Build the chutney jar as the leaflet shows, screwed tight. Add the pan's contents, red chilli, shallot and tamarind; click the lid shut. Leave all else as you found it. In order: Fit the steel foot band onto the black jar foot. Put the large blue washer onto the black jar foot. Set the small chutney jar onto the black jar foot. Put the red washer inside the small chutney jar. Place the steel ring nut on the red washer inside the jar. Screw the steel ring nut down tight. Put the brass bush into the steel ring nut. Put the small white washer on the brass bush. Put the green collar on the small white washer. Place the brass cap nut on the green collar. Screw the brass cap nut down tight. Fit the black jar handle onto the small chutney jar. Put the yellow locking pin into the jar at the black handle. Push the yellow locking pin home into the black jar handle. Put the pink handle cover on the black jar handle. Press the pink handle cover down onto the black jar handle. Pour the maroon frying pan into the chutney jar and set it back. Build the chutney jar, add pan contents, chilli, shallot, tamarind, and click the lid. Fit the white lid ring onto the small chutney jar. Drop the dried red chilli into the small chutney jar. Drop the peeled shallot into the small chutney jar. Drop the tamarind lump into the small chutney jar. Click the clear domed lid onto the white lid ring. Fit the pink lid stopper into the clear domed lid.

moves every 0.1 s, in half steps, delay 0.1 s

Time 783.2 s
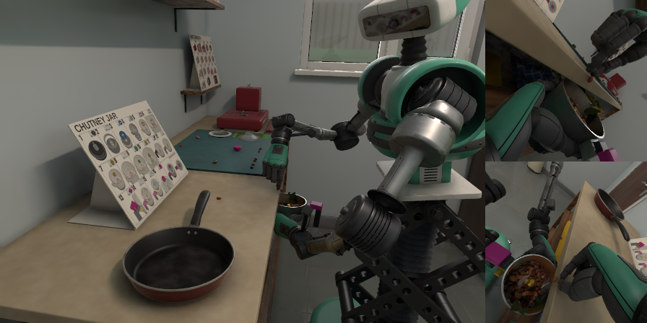C519 R535609508500600500472500404000t515538624i516555625m507543574r490540566l478539560e606581576 L546632509536505593593499464096t511508624i521388620m503393625r487397622l472399604e563580391

R508502497
hold
Ri499503500
hold
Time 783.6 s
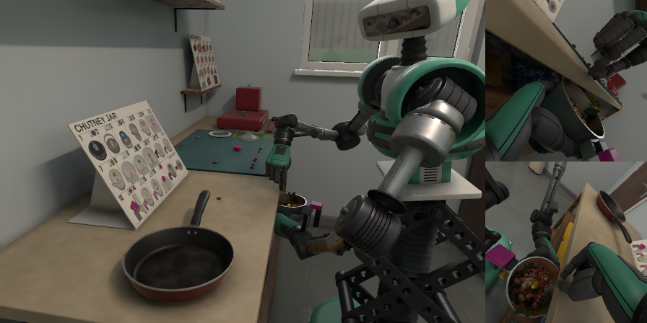C519 R537609508500600500473500404000t515538624i516555626m507543574r490540566l478539560e608581576 L546632509536505593593499464096t511508624i521388620m503393625r487397622l472399604e563580391

hold
hold
hold
hold
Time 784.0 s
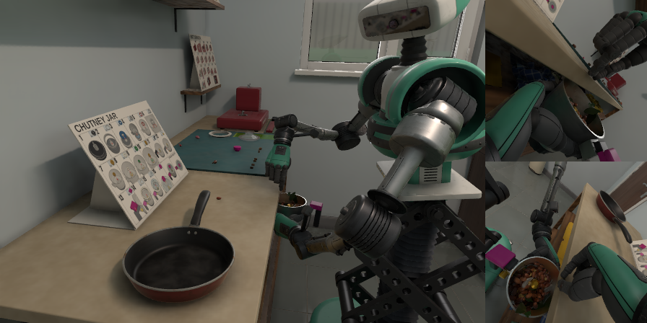C519 R537609508500600500473500404000t515538624i516556625m507543574r490540566l478539560e608581576 L546632509536505593593499464096t511508624i521388620m503393625r487397622l472399604e563580391

hold
hold
hold
hold
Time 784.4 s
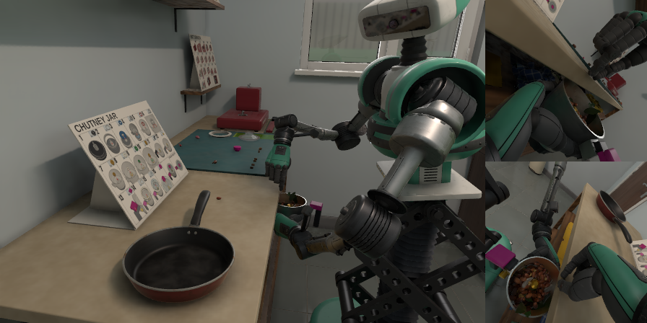C519 R537609508500600500473500404000t515538624i516556625m507543574r490540566l478539560e608581576 L546632509536505593593499464096t511508624i521388620m503393625r487397622l472399604e563580391

hold
hold
hold
hold
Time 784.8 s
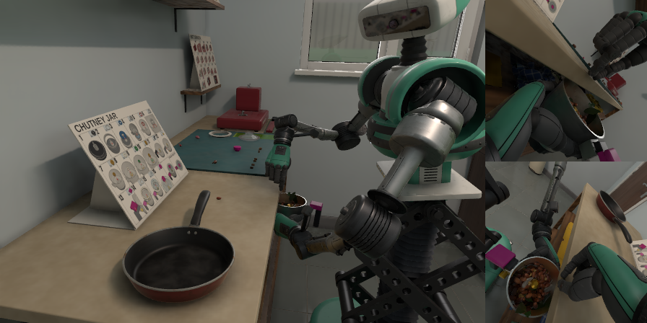C519 R537609508500600500473500404000t515538624i516556625m507543574r490540566l478539560e608581576 L546632509536505593593499464096t511508624i521388620m503393625r487397622l472399604e563580391

Ri499502501
hold
hold
hold
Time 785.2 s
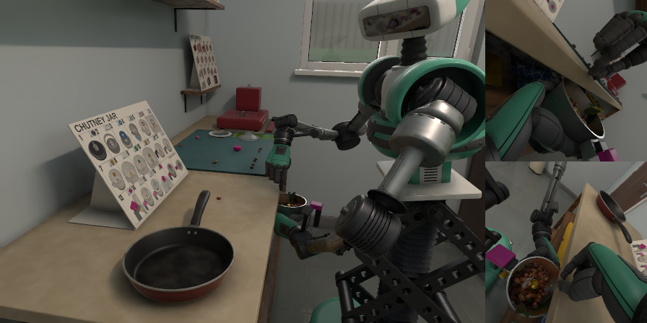C519 R537609508500600500473500404000t515538624i516556626m507543574r490540566l478539560e608581576 L546632509536505593593499464096t511508624i521388620m503393625r487397622l472399604e563580391

hold
hold
hold
hold
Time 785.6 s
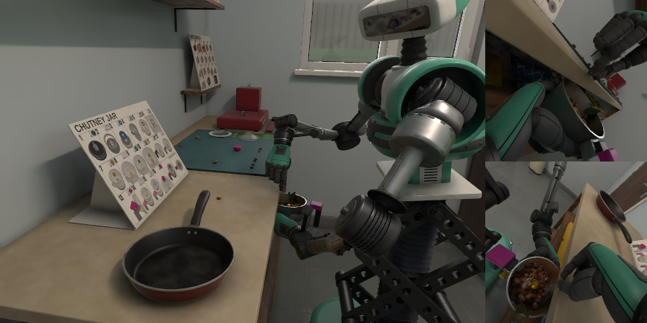C519 R537609508500600500473500404000t515538624i516556626m507543574r490540566l478539560e608581576 L546632509536505593593499464096t511508624i521388620m503393625r487397622l472399604e563580391

hold
hold
hold
hold
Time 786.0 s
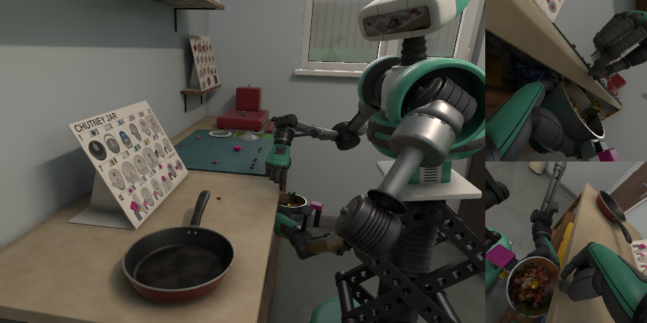C519 R537609508500600500473500404000t515538624i516556626m507543574r490540566l478539560e608581576 L546632509536505593593499464096t511508624i521388620m503393625r487397622l472399604e563580391

hold
hold
hold
hold
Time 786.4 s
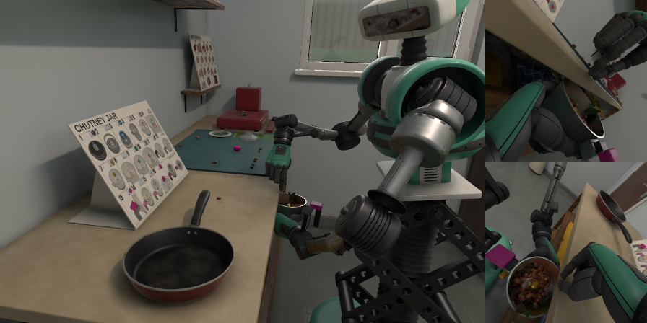C519 R537609508500600500473500404000t515538624i516556626m507543574r490540566l478539560e608581576 L546632509536505593593499464096t511508624i521388620m503393625r487397622l472399604e563580391

hold
hold
hold
hold
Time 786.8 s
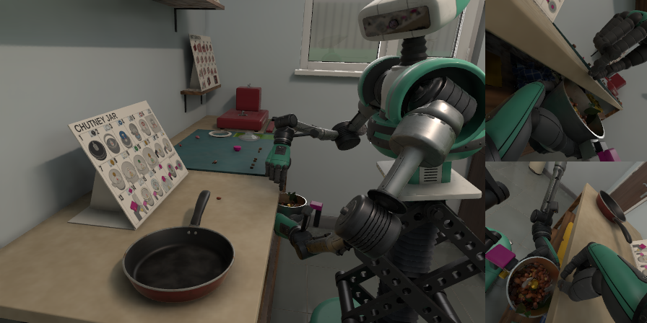C519 R537609508500600500473500404000t515538624i516556626m507543574r490540566l478539560e608581576 L546632509536505593593499464096t511508624i521388620m503393625r487397622l472399604e563580391

hold
hold
hold
hold
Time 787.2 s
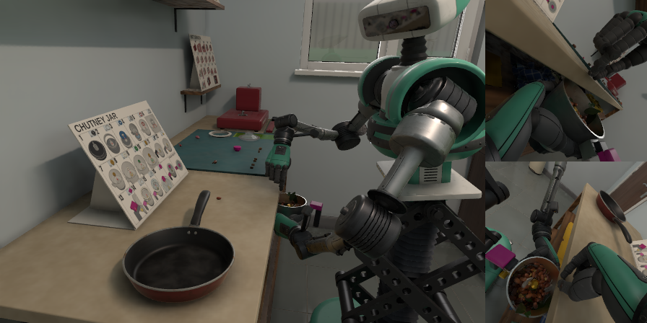C519 R537609508500600500473500404000t515538624i516556626m507543574r490540566l478539560e608581576 L546632509536505593593499464096t511508624i521388620m503393625r487397622l472399604e563580391

hold
hold
hold
hold
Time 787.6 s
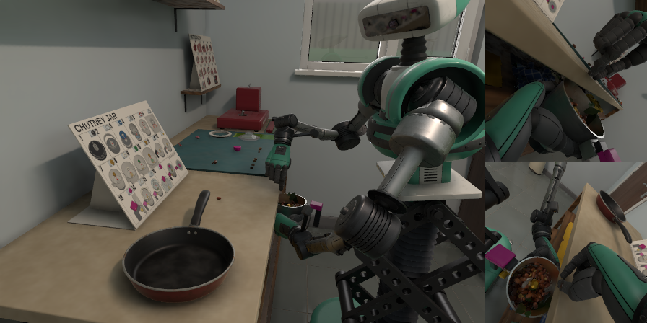C519 R537609508500600500473500404000t515538624i516556626m507543574r490540566l478539560e608581576 L546632509536505593593499464096t511508624i521388620m503393625r487397622l472399604e563580391

hold
hold
hold
hold
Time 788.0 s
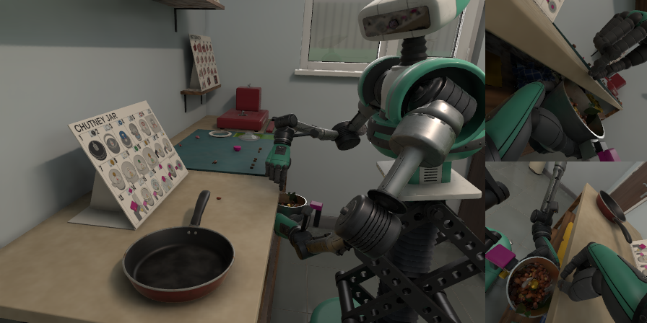C519 R537609508500600500473500404000t515538624i516556626m507543574r490540566l478539560e608581576 L546632509536505593593499464096t511508624i521388620m503393625r487397622l472399604e563580391

hold
Ri499503500
hold
hold
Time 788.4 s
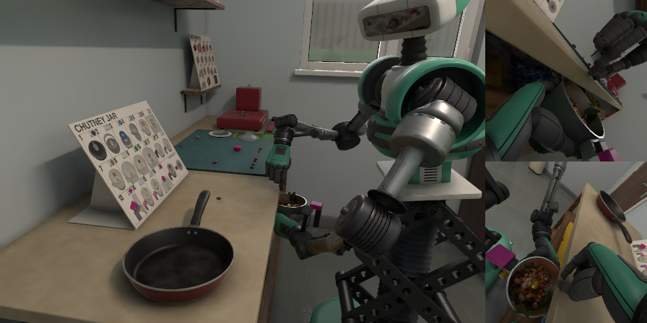C519 R537609508500600500473500404000t515538624i516556625m507543574r490540566l478539560e608581576 L546632509536505593593499464096t511508624i521388620m503393625r487397622l472399604e563580391

hold
hold
hold
hold
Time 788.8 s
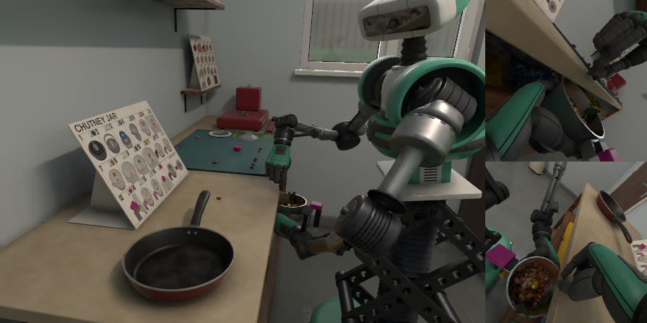C519 R537609508500600500473500404000t515538624i516556625m507543574r490540566l478539560e608581576 L546632509536505593593499464096t511508624i521388620m503393625r487397622l472399604e563580391

hold
hold
hold
Ri499502501
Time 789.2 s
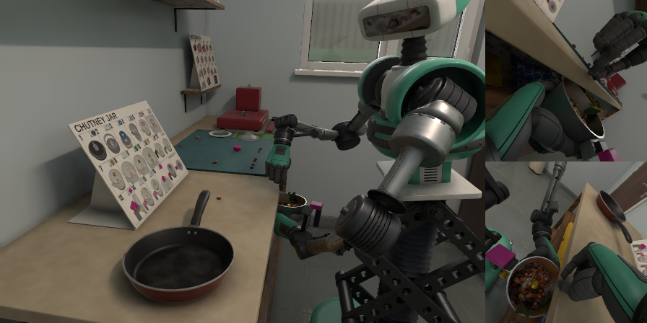C519 R537609508500600500473500404000t515538624i516556625m507543574r490540566l478539560e608581576 L546632509536505593593499464096t511508624i521388620m503393625r487397622l472399604e563580391

hold
hold
hold
hold
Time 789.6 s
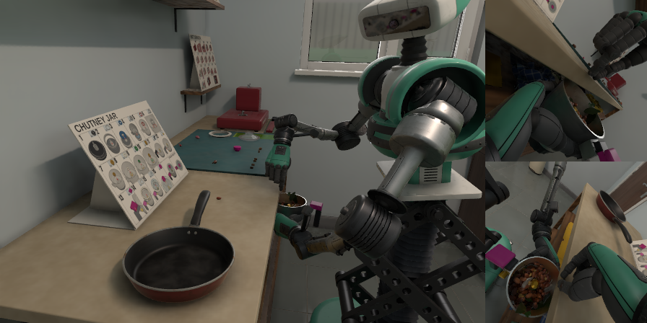C519 R537609508500600500473500404000t515538624i516556625m507543574r490540566l478539560e608581576 L546632509536505593593499464096t511508624i521388620m503393625r487397622l472399604e563580391

hold
hold
hold
hold
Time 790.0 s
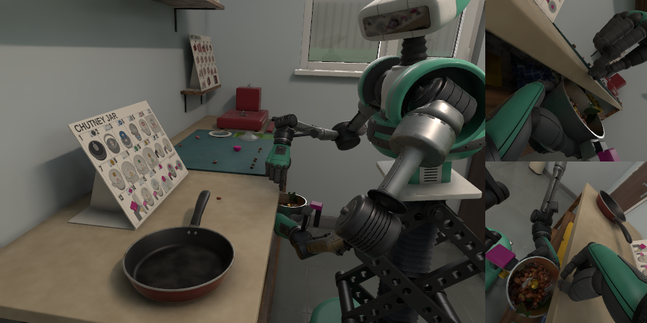C519 R537609508500600500473500404000t515538624i516556625m507543574r490540566l478539560e608581576 L546632509536505593593499464096t511508624i521388620m503393625r487397622l472399604e563580391

hold
hold
hold
hold
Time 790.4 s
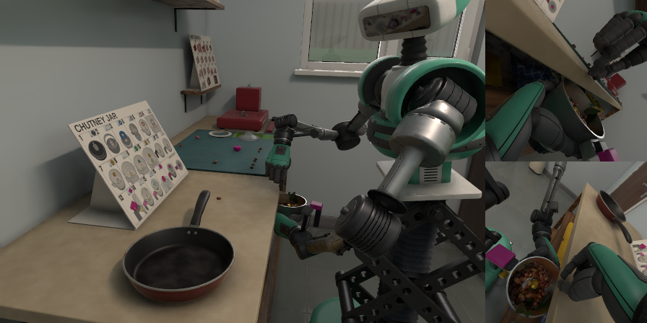C519 R537609508500600500473500404000t515538624i516556625m507543574r490540566l478539560e608581576 L546632509536505593593499464096t511508624i521388620m503393625r487397622l472399604e563580391

hold
hold
hold
hold
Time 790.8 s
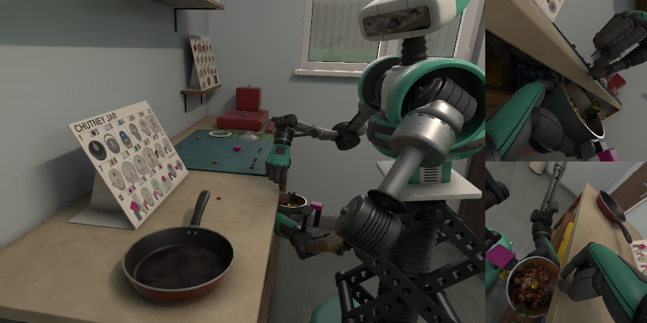C519 R537609508500600500473500404000t515538624i516556625m507543574r490540566l478539560e608581576 L546632509536505593593499464096t511508624i521388620m503393625r487397622l472399604e563580391

hold
hold
hold
hold
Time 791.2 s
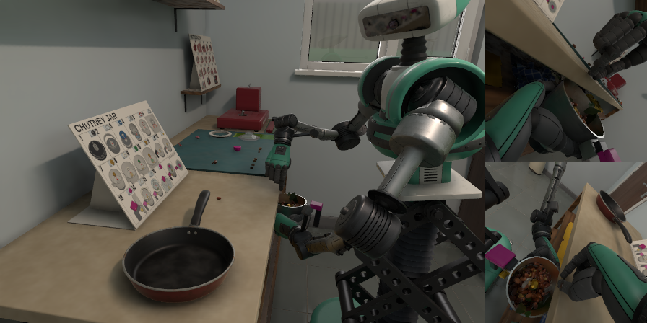C519 R537609508500600500473500404000t515538624i516556625m507543574r490540566l478539560e608581576 L546632509536505593593499464096t511508624i521388620m503393625r487397622l472399604e563580391

hold
hold
hold
hold
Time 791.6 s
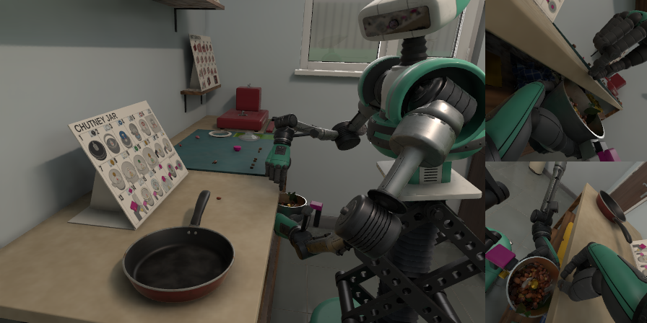C519 R537609508500600500473500404000t515538624i516556625m507543574r490540566l478539560e608581576 L546632509536505593593499464096t511508624i521388620m503393625r487397622l472399604e563580391

hold
hold
Ri500502501
hold
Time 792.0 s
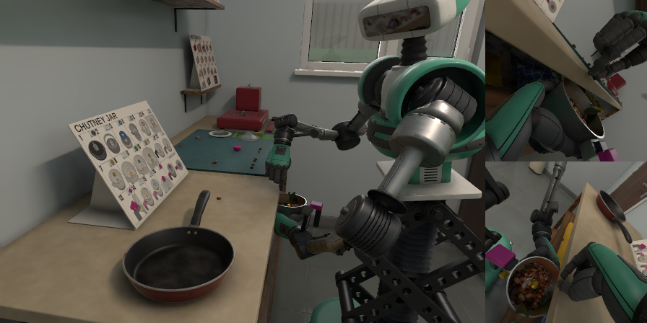C519 R537609508500600500473500404000t515538624i516556625m507543574r490540566l478539560e608581576 L546632509536505593593499464096t511508624i521388620m503393625r487397622l472399604e563580391

hold
hold
hold
Ri499503501
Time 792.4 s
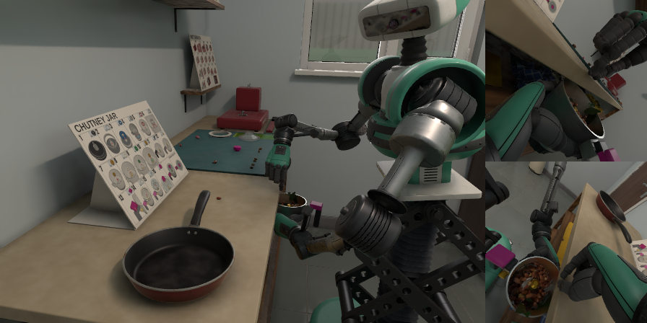C519 R537609508500600500473500404000t515538624i516556626m507543574r490540566l478539560e608581576 L546632509536505593593499464096t511508624i521388620m503393625r487397622l472399604e563580391

hold
hold
hold
hold
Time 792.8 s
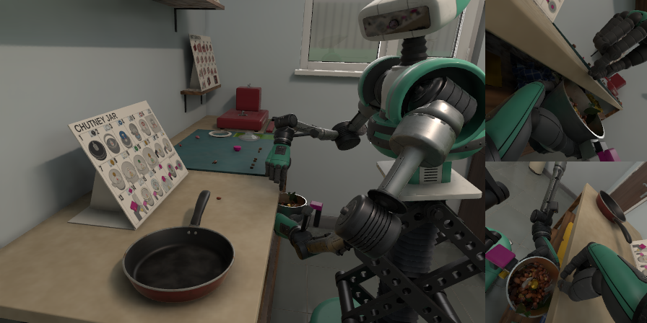C519 R537609508500600500473500404000t515538624i516555626m507543574r490540566l478539560e608581576 L546632509536505593593499464096t511508624i521388620m503393625r487397622l472399604e563580391

hold
hold
Ri499504500
hold
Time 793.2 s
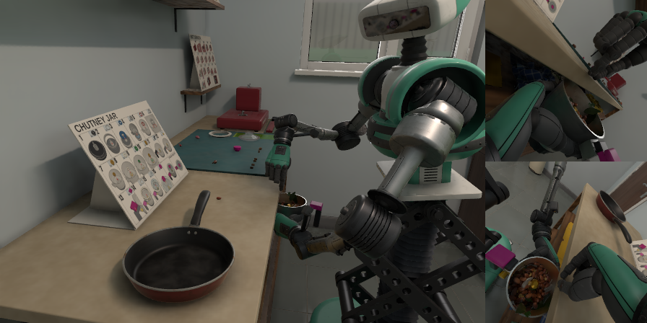C519 R537609508500600500473500404000t515538624i516555626m507543574r490540566l478539560e608581576 L546632509536505593593499464096t511508624i521388620m503393625r487397622l472399604e563580391

hold
hold
hold
hold
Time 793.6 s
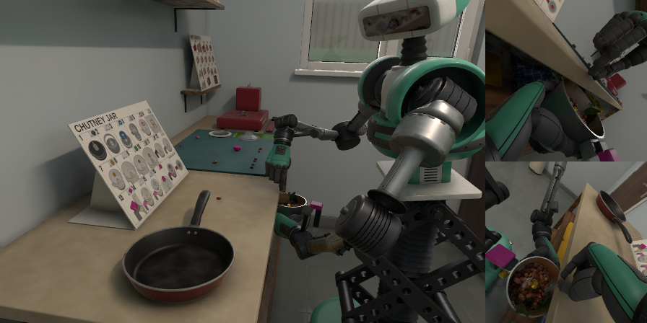C519 R537609508500600500473500404000t515538624i516556625m507543574r490540566l478539560e608581576 L546632509536505593593499464096t511508624i521388620m503393625r487397622l472399604e563580391

hold
hold
hold
hold
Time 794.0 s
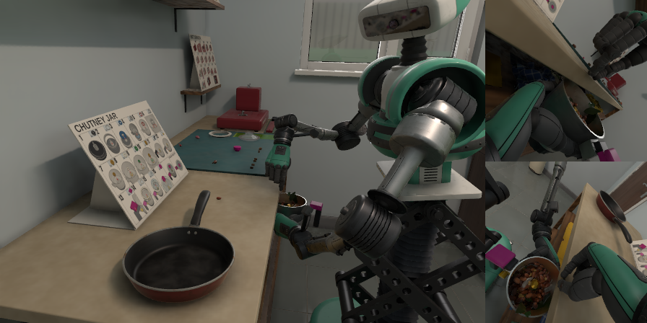C519 R537609508500600500473500404000t515538624i516556625m507543574r490540566l478539560e608581576 L546632509536505593593499464096t511508624i521388620m503393625r487397622l472399604e563580391

hold
hold
R494488498500498500500
R483478493500494500500i499502501
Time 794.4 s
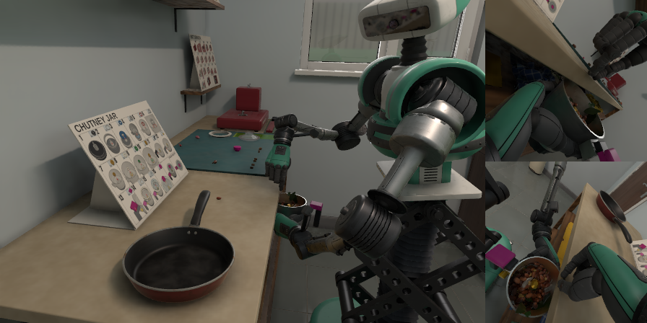C519 R537609508500600500473500404000t515538624i516557625m507543574r490540566l478539560e608581576 L546632509536505593593499464096t511508624i521388620m503393625r487397622l472399604e563580391

R459478483500488500500i500499500
R433484471500484500500i500497500
R411492461500482500500
R400496458500482500500
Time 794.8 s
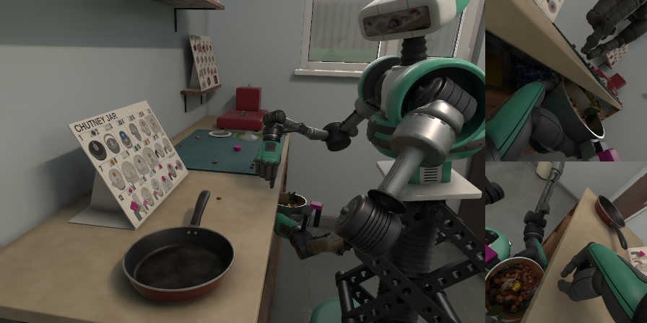C519 R526605503500600500482500402000t515538624i516557626m507543574r490540566l478539560e597581572 L546632509536505593593499464096t511508624i521388620m503393625r487397622l472399604e563580391

R396498458500482500500i500499499
R396498458500482502500
R396498456500482502500
R396498458500484502500
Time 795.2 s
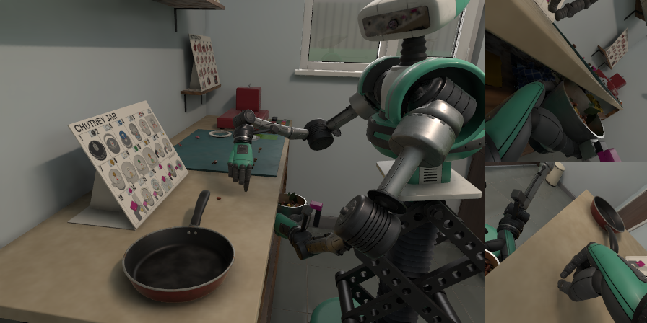C519 R504606494501600500496500400000t515538624i516555625m507543574r490540566l478539560e576576557 L546632509536505593593499464096t511508624i521388620m503393625r487397622l472399604e563580391

R407498461500484502500
R417498467498486504500
R436504473498490504500
R459514483500494504500
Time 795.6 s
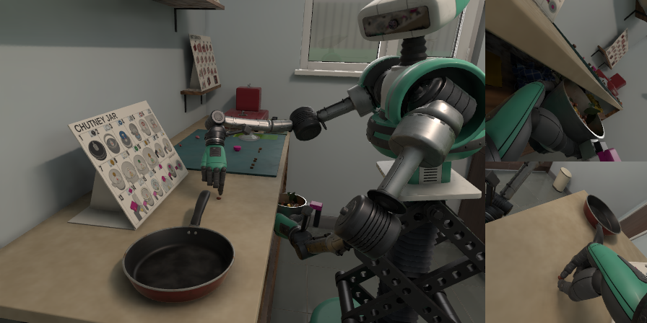C519 R485606486501600500507500400000t515538624i516556625m507543574r490540566l478539560e559562539 L546632509536504593593499464096t511508624i521388620m503393625r487397622l472399604e563580391

R479518492
R492518499e493488493
R498514500e498494502
Re500500504
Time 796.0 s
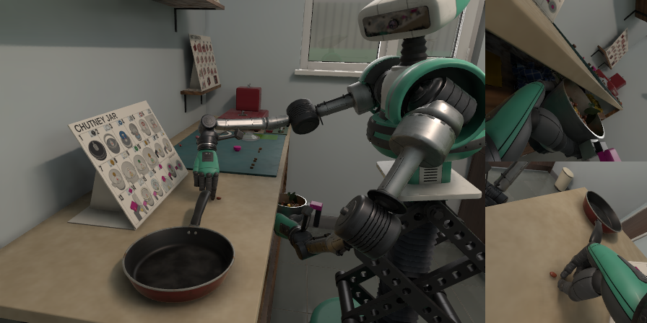C519 R481610484500600501509501400000t515538624i516555625m507543574r490540566l478539560e554554531 L546632509536504593593499464096t511508624i521388620m503393625r487397622l472399604e563580391

R502504502500500500500
hold
hold
Rt500500501i499502501
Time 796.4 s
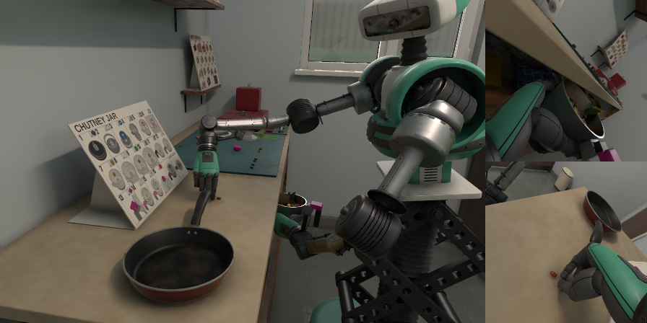C519 R481610484500600500509500400000t515538624i516555625m507543574r490540566l478539560e554554531 L546632509536504593593499464096t511508624i521388620m503393625r487397622l472399604e563580391

hold
hold
R502504500
hold
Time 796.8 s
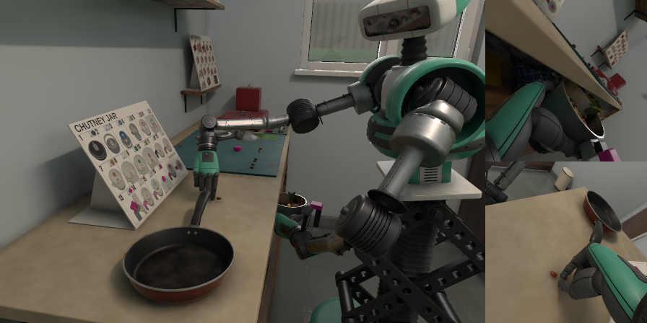C519 R481610484500600500509500400000t515539625i516555625m507543574r490540566l478539560e554554531 L546632509536505593593499464096t511508624i521388620m503393625r487397622l472399604e563580391

Ri500503501
Rt501499500
hold
Rt500498500
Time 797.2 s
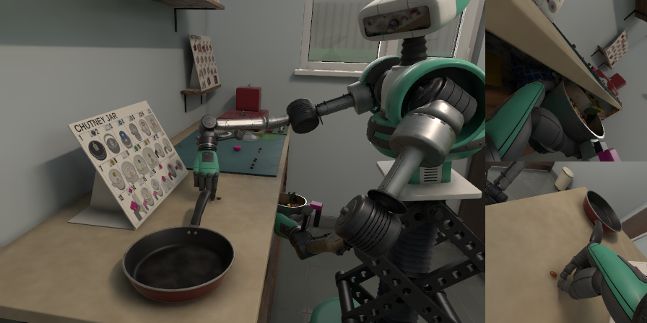C519 R481610484500600500509500400000t515538625i516555626m507543574r490540566l478539560e554554531 L546632509536505593593499464096t511508624i521388620m503393625r487397622l472399604e563580391

Ri499504501
hold
hold
hold
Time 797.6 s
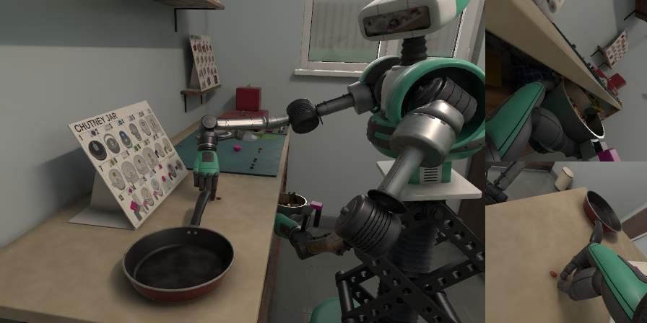C519 R481610484500600500509500400000t515537625i516555626m507543574r490540566l478539560e554554531 L546632509536505593593499464096t511508624i521388620m503393625r487397622l472399604e563580391

hold
Ri499505501
hold
hold
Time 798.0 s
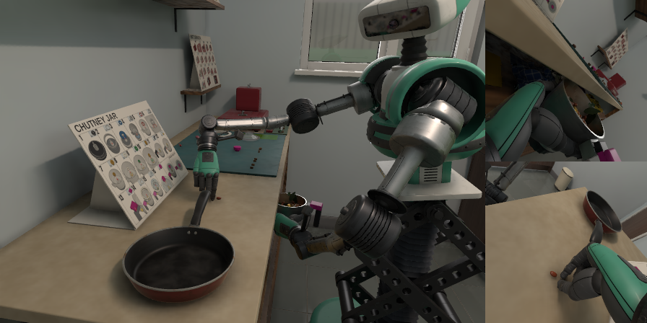C519 R481610484500600500509500400000t515537624i516555625m507543574r490540566l478539560e554554531 L546632509536505593593499464096t511508624i521388620m503393625r487397622l472399604e563580391

hold
Rt500500499i499505501
hold
hold
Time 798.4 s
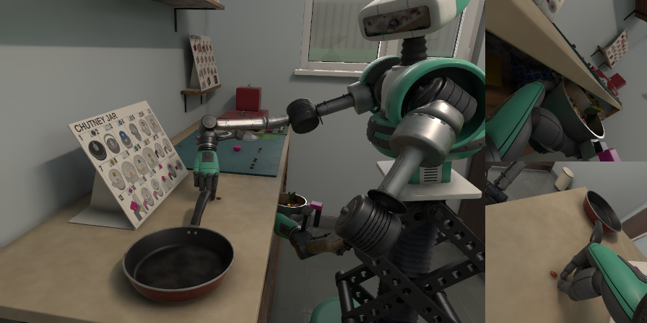C519 R481610484500600500509500400000t515537624i516555625m507543574r490540566l478539560e554554531 L546632509536505593593499464096t511508624i521388620m503393625r487397622l472399604e563580391

Rt500500501i499505501
hold
hold
Ri499505501
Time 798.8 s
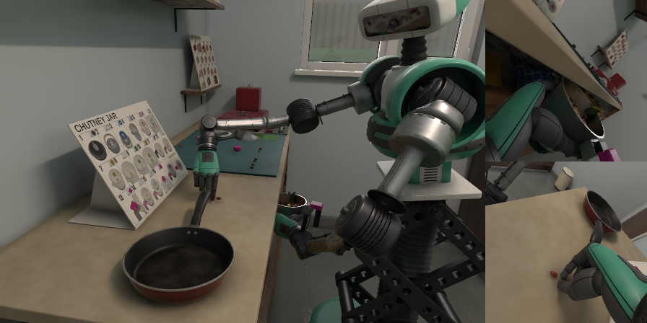C519 R481610484500600500509500400000t515537625i516557625m507543574r490540566l478539560e554554531 L546632509536505593593499464096t511508624i521388620m503393625r487397622l472399604e563580391

Ri499504501
hold
hold
Rt500501499i499503501
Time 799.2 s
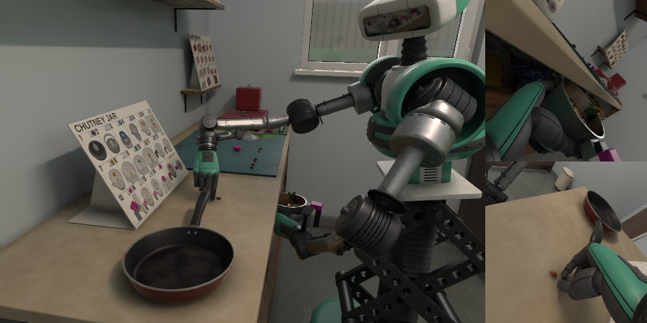C519 R481610484500600500509500400000t515537625i516557625m507543574r490540566l478539560e554554531 L546632509536505593593499464096t511508624i521388620m503393625r487397622l472399604e563580391

hold
Ri499502501
hold
Rt500499501
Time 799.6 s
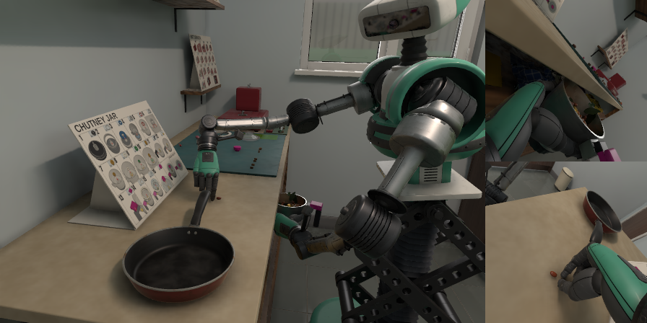C519 R481610484500600500509500400000t515538624i516557626m507543574r490540566l478539560e554554531 L546632509536505593593499464096t511508624i521388620m503393625r487397622l472399604e563580391

hold
hold
hold
hold
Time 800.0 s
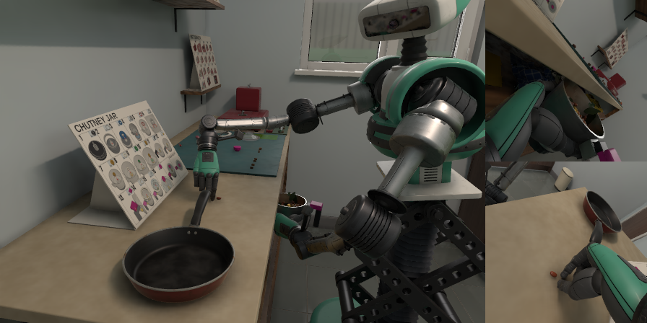C519 R481609484500600500509500400000t515537625i516556626m507543574r490540566l478539560e554554531 L546632509536505593593499464096t511508624i521388620m503393625r487397622l472399604e563580391

hold
hold
Ri500502501
hold
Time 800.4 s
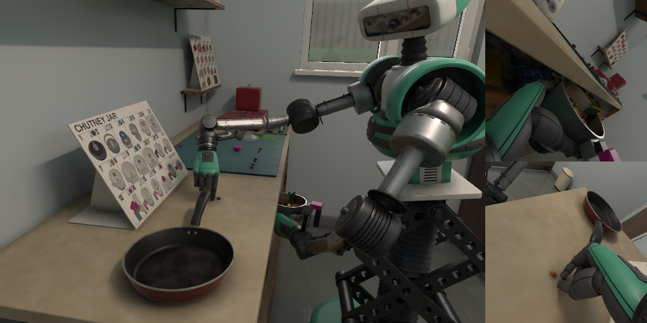C519 R481609484500600500509500400000t515537625i516556626m507543574r490540566l478539560e554554531 L546632509536505593593499464096t511508624i521388620m503393625r487397622l472399604e563580391

Ri500502500
hold
hold
hold
